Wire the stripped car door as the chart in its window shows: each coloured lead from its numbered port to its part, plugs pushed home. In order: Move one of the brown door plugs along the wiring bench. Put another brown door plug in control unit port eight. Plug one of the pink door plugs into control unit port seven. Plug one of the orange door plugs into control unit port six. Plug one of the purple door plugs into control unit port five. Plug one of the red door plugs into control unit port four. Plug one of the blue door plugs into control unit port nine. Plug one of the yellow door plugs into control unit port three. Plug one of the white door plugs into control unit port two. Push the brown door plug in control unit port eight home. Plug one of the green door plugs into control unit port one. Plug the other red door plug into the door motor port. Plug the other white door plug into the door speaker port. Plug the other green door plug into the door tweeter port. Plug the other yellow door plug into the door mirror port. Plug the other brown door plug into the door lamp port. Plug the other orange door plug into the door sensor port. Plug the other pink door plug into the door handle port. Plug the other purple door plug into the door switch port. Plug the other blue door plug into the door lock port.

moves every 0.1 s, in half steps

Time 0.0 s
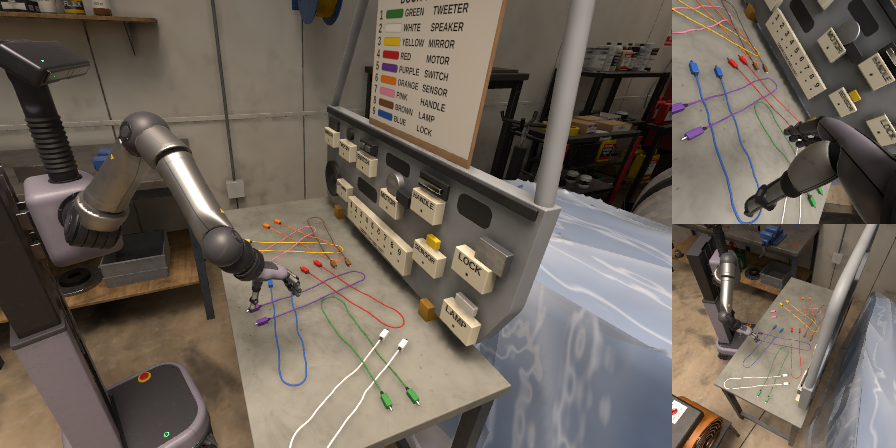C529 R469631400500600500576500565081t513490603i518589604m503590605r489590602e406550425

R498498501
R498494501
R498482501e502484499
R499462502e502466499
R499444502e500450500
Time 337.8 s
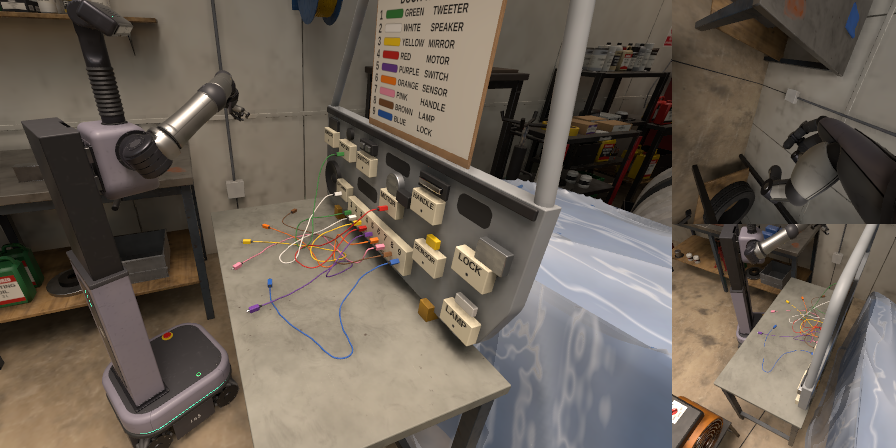C529 R397586642567569528431542559016t514520590i514559591m506537562r492533556e400550541

B509528535
B504514517
hold
hold
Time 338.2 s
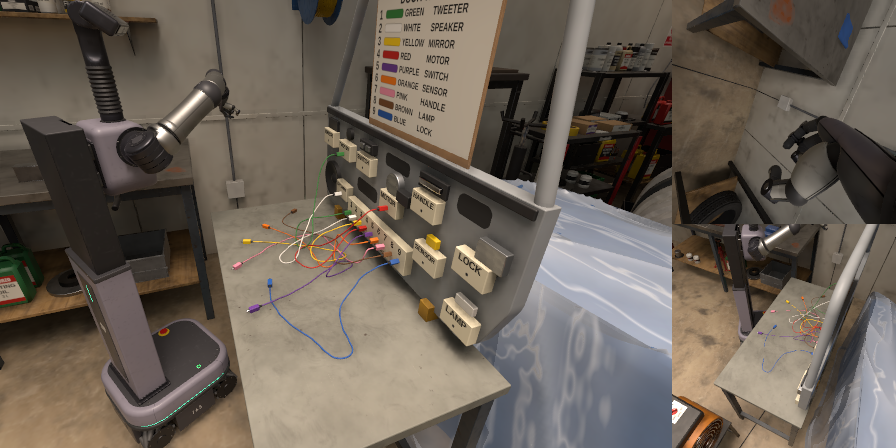C529 R388586650565569532429542556016t514520590i514559591m506537562r492533556e393549553

hold
hold
hold
hold
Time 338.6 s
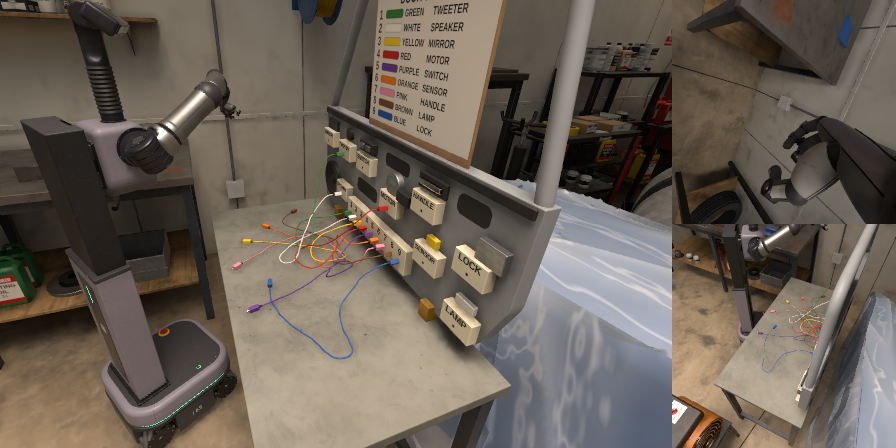C529 R388586650565569532428542556016t514520590i514559591m506537562r492533556e394550553

hold
R501502489500506500500
R502506483502514501500
R505514472502526501500
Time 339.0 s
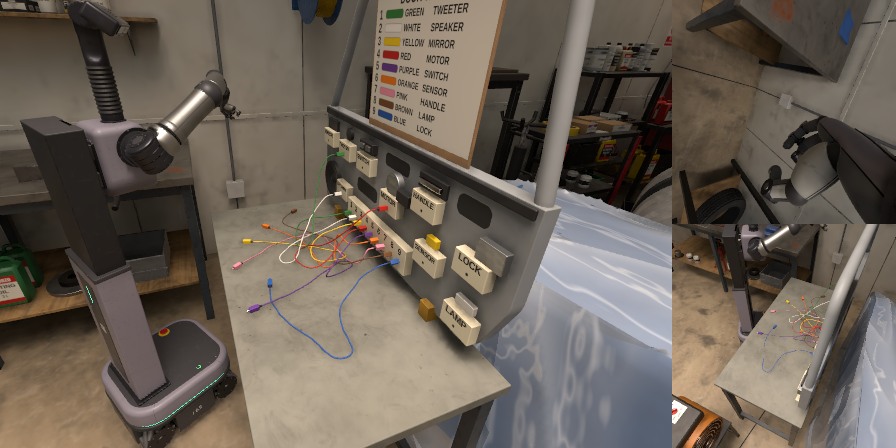C529 R389587648566569529431542559016t514520590i514559591m506537562r492533556e394549552

R508520461505536503500
R510524452504544501500
R511526447505548503500
R511526447504548501500
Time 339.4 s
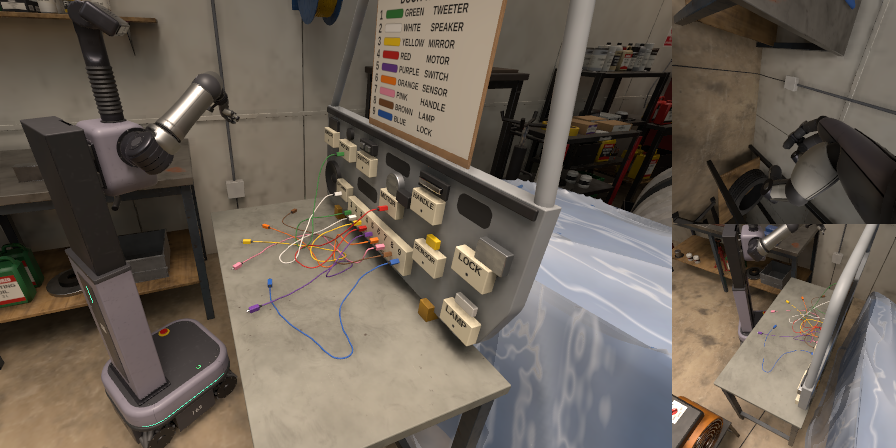C529 R391591640571569514447539575016t514520590i514559591m506537562r492533556e395543548

R513526449504550501500e495474481
R513526449504550501500
R513526449506550500500
R513526447506548500500
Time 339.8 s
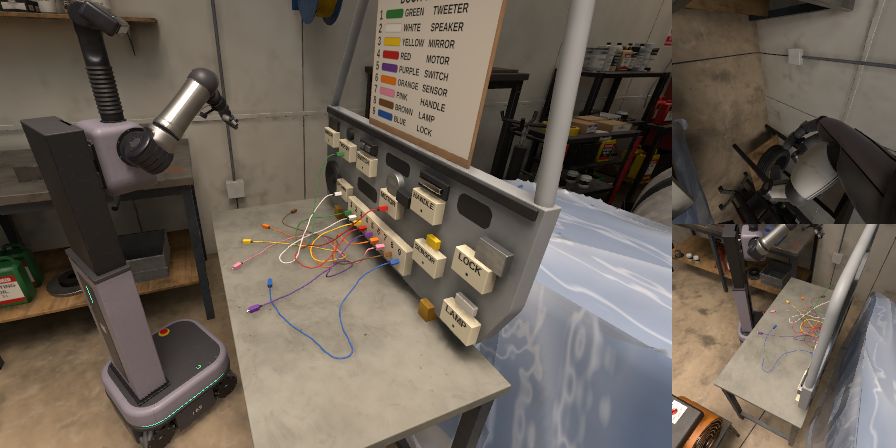C529 R394596631572569496471536588016t514520590i514559591m506537562r492533556e393539545

R513528447506548500500
R513526447506548498500
R513528449504550499500
R513526449504550499500e487492499
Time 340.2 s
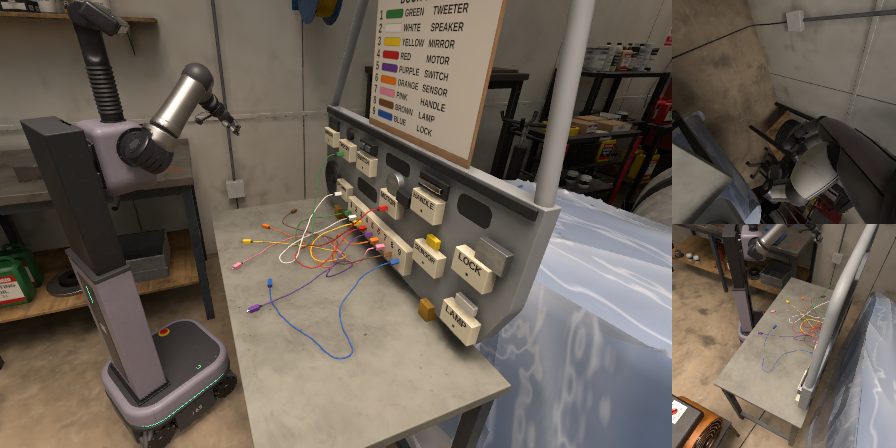C529 R396601622569569478497533594016t514520590i514559591m506537562r492533556e391536543

R515528448504550499500e492496500
R515526448506548498500e492496500
R515526448505548497500e490496501
R515526448505548497500
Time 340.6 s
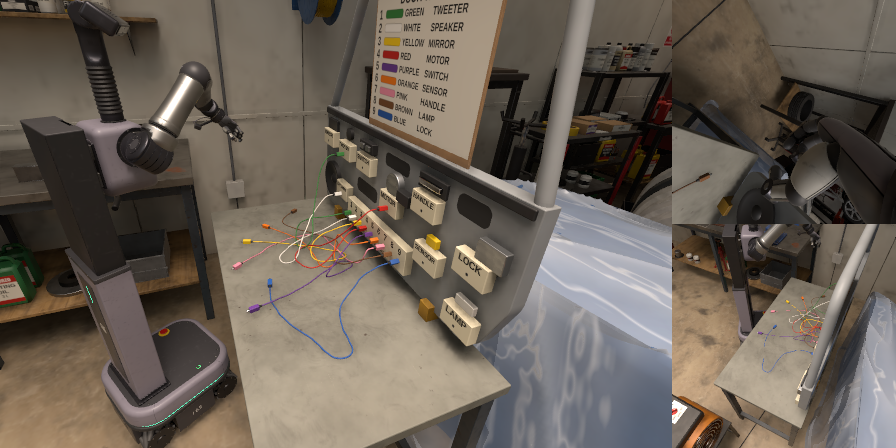C529 R398605612561570462524530592016t514520590i514559591m506537562r492533556e389535543

R515528446503548495500
R515526448503548495500
R515526448503548495500
R516524450503548497500
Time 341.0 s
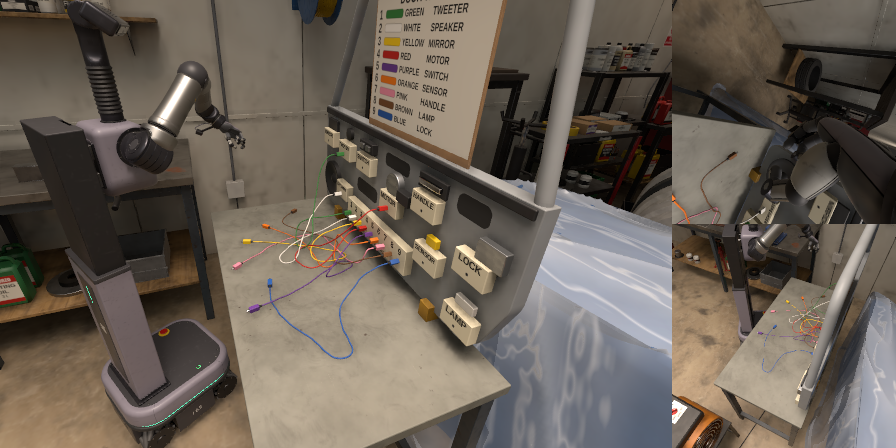C529 R401610603550569448549528583016t514520590i514559591m506537562r492533556e387534544

R514524451503546495500
R512522451503544495500e503506503
R510518452503542495500
R511516449503544495500
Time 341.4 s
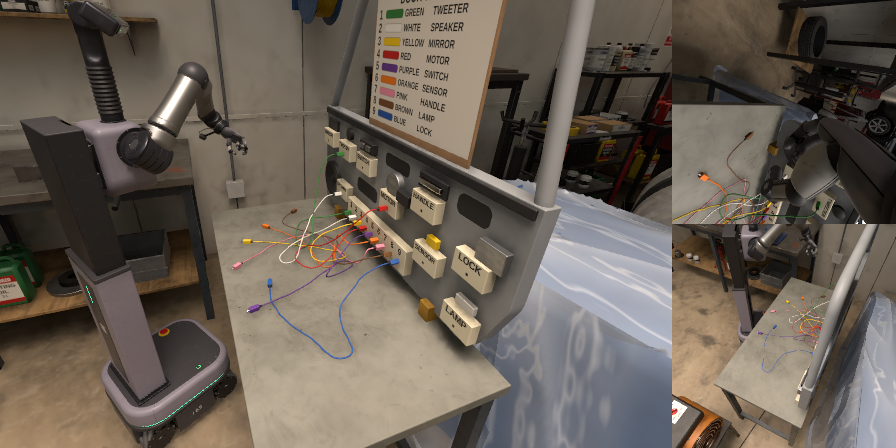C529 R403614595536569438569525568016t514520590i514559591m506537562r492533556e387535545

R511516447501546496500
R510518446501548496500
R510518444501548496500
R510518444500548494500e515506500
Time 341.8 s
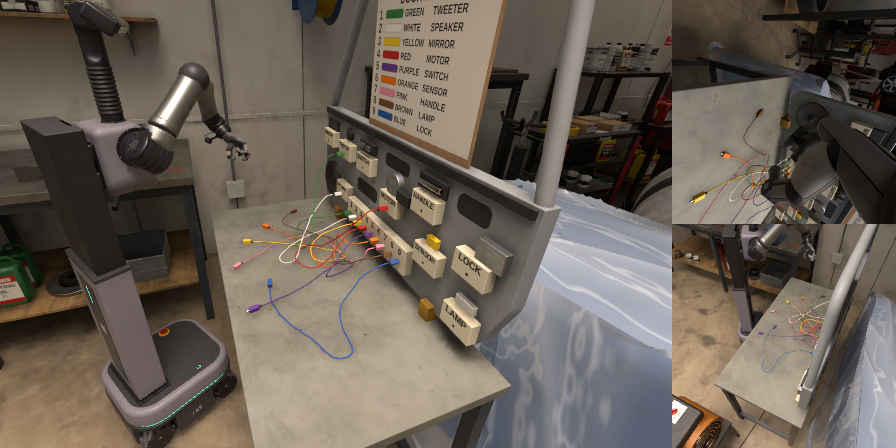C529 R404617585520569431586522547016t514520590i514559591m506537562r492533556e388535545

R512516443500548494500
R512518443500548494500
R512518443498548494500
R512518443498548494500
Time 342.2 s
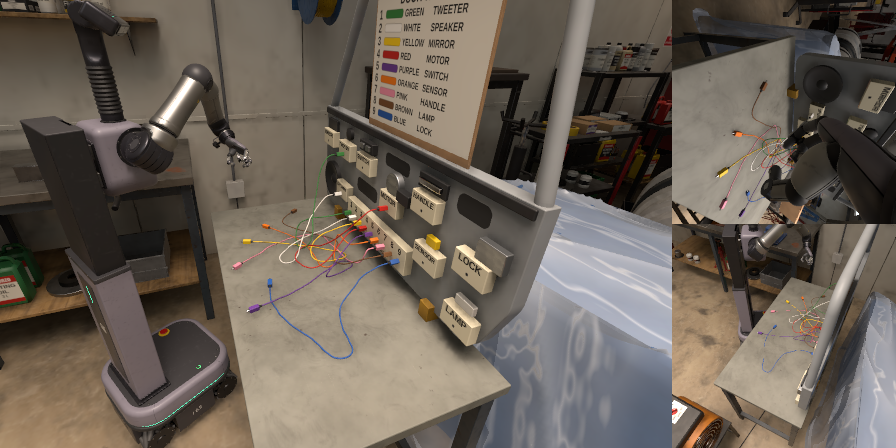C529 R406620576502569427596519521016t514520590i514559591m506537562r492533556e390536544

R510516444498548494500
R512516443498548494500
R512516443498550494500e526506489
R512518443498550494500e530508488
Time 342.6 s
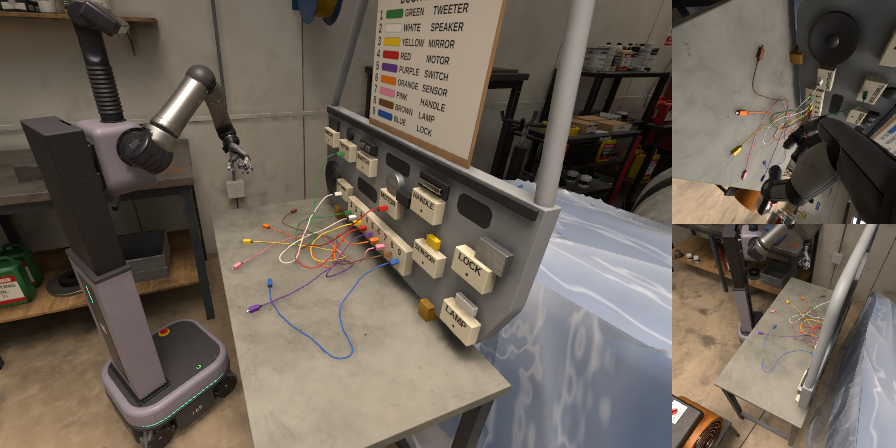C529 R407623566484569429598516493016t514520590i514559591m506537562r492533556e393537543

R511518441497548495500e531508486
R511518441497548495500e531506486
R509518440497548497500
R509516442497548497500
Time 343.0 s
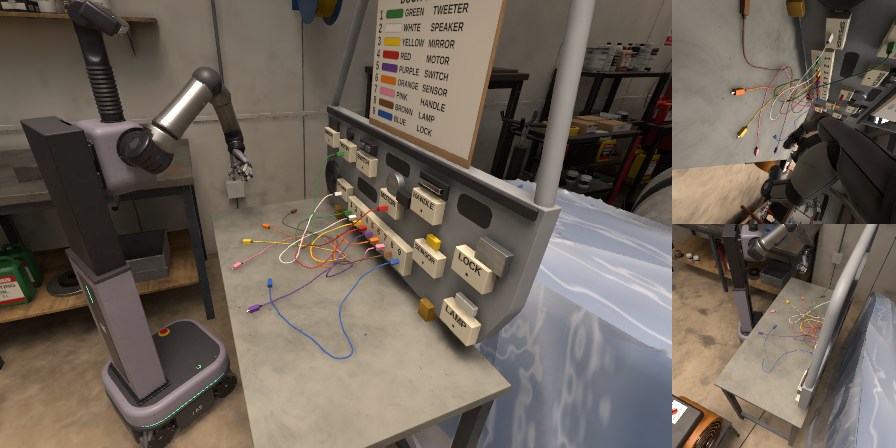C529 R409626557466568435593513465016t514520590i514559591m506537562r492533556e399538540

R511518441495548497500
R511516441495548495500
R511518441495548495500
R509516440495548495500e536508470
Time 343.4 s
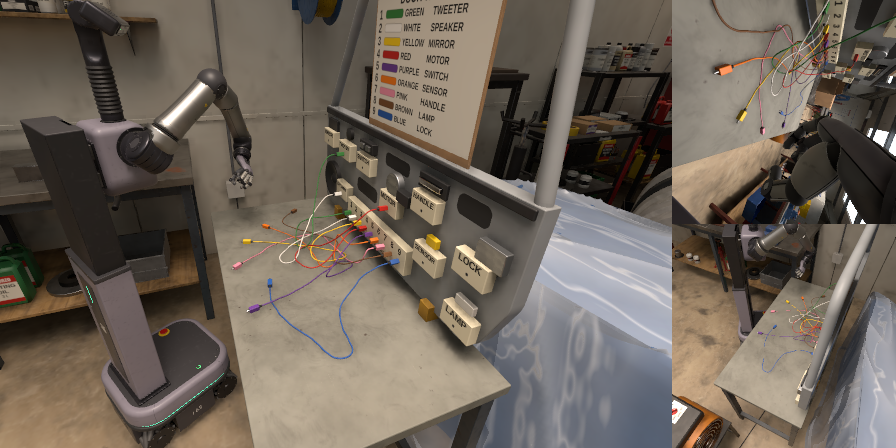C529 R410629547451567445580510441016t514520590i514559591m506537562r492533556e403539537

R509518440495548497500
R509518440495548497500
R511518439495548497500
R509516440496548499500
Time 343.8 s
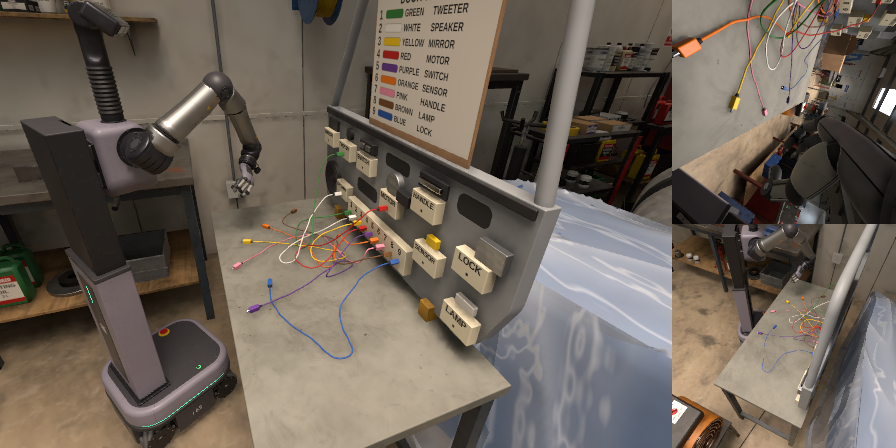C529 R412632537438567459560507421016t514520590i514559591m506537562r492533556e409540532

R509516440494548500500
R509516440494548500500e538510455
R508518438494548500500e537512451
R506518438494550500500e536512447
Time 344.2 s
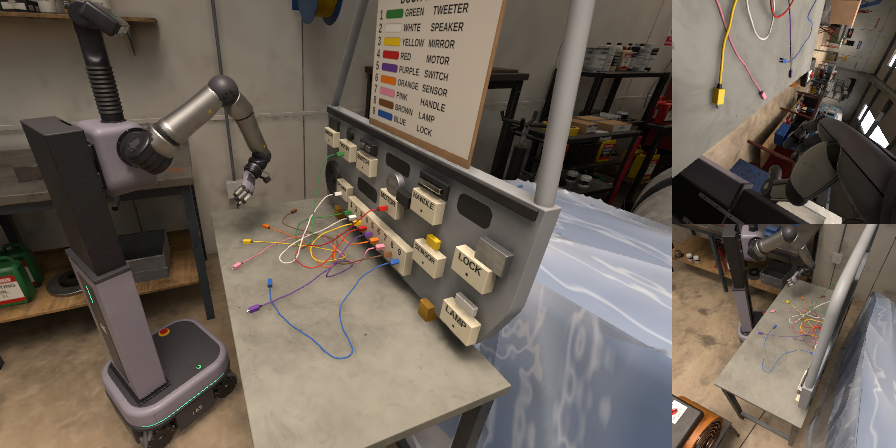C529 R413635528429566475536504407016t514520590i514559591m506537562r492533556e415542524

R507518440494548500500e532512450
R511524449496544499500
R520538459496536499500
R535564476496528501500
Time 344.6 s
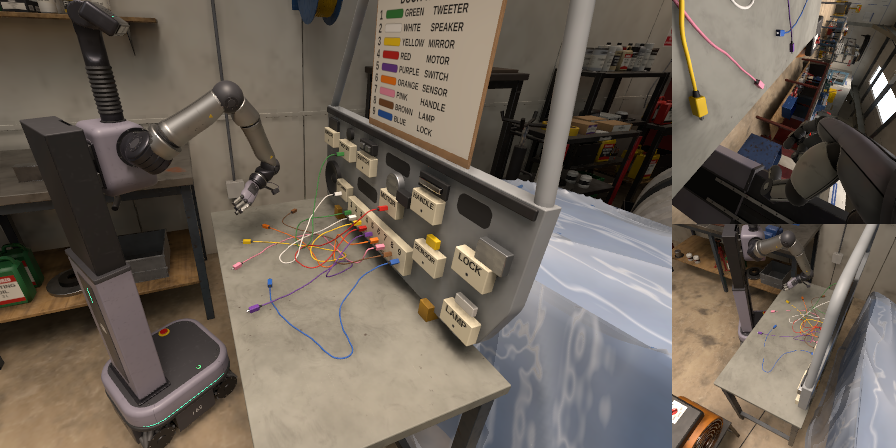C529 R416640520425565492511501401016t514520590i514559591m506537562r492533556e421545517

R547590490496522501500e544586509
R544606501498516501500e542602520
R534608503e534602520
R517588502
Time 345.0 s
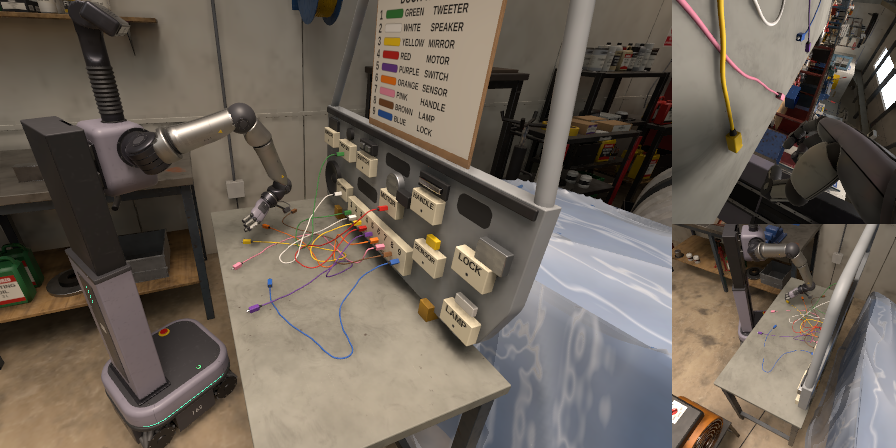C529 R423657520423564498503500400016t514520590i514559591m506537562r492533556e428560520

R506562500501502498500
R500534500
hold
hold
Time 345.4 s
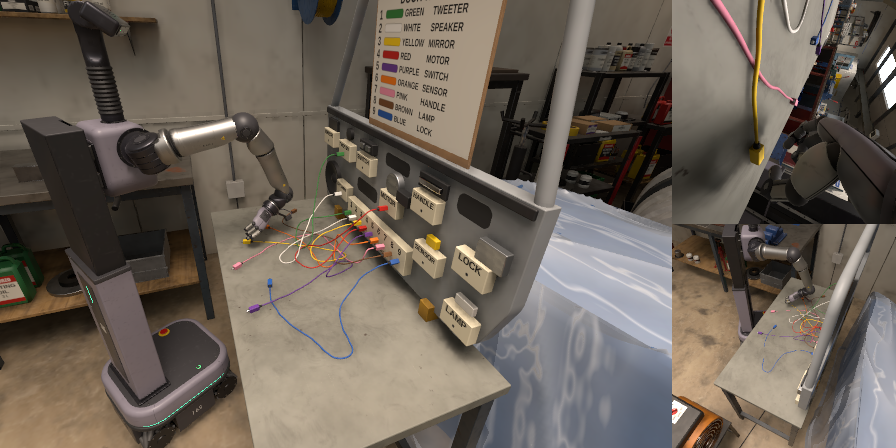C529 R423664520424565499502500400016t514520590i514559591m506537562r492533556e429567521

hold
hold
R494508502498496492500
R492518502498494486500
R490530503500492484500
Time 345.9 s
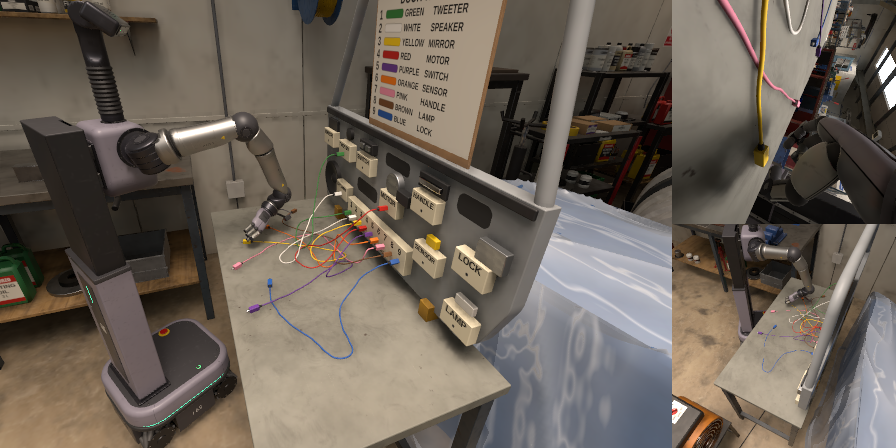C529 R423666520427568497504499400016t514520590i514559591m506537562r492533556e429567523

R492534502500494485500
R494530502499496490500
R496522501
R496512501
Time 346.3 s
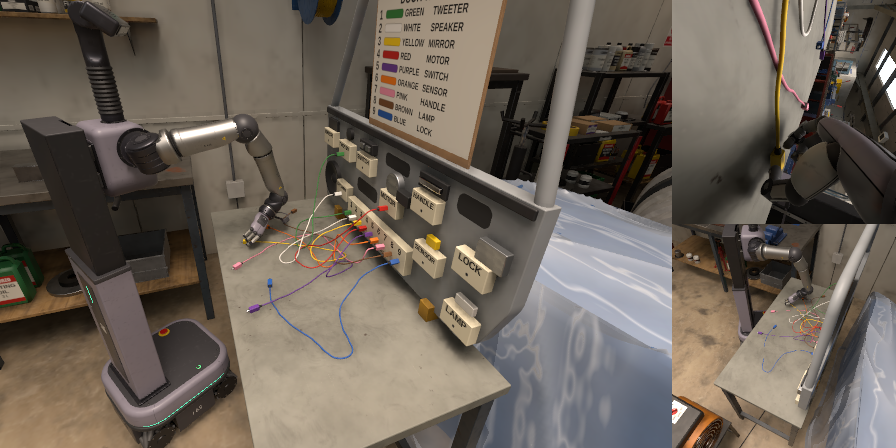C529 R422671520431572495506499400016t514520590i514559591m506537562r492533556e428569526

hold
hold
hold
Rt501504500i500496500
Rt501505500i500495500
